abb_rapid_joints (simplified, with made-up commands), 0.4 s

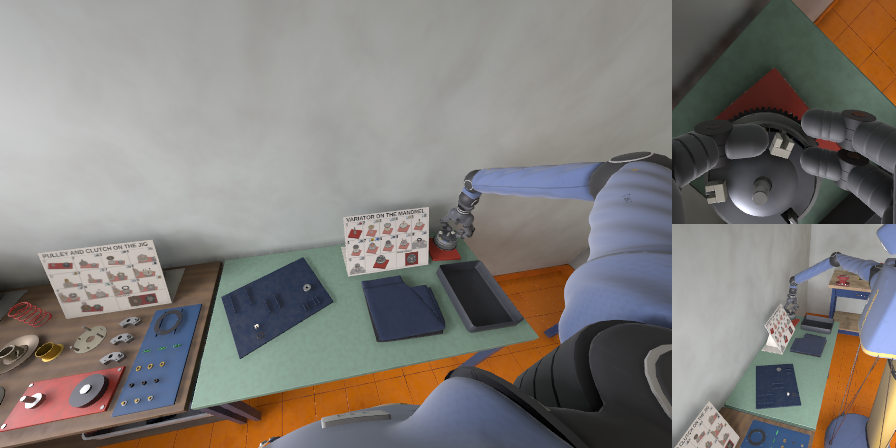R joints 85 65 -121 67 -51 -3 -116, 737 -853 897, 12 -21 -97, -84 -54 2, 23, tips 0 -23 159, 15 21 161, -15 24 160. Torso joints 915. Base. Camera 136 -35 1735, 69 -21 -69, -29 -96 -1
MoveAbsJ [85.0,65.1,-120.7,67.4,-50.7,-2.7,-116.2], v10, fine, tool0;
g_MoveTo 22.8;
Set_thumb [0.0,-22.8,158.8];
Set_index [15.2,21.5,160.6];
Set_middle [-15.2,23.5,160.1];
Set_torso [914.8];
Set_base [0.0,0.0,0.0];

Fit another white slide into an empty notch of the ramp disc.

MoveAbsJ [87.2,66.4,-120.2,69.1,-53.1,-3.4,-116.6], v80, fine, tool0;
g_MoveTo 22.0;
Set_thumb [0.0,-22.2,158.8];
Set_middle [-15.2,22.0,160.6];
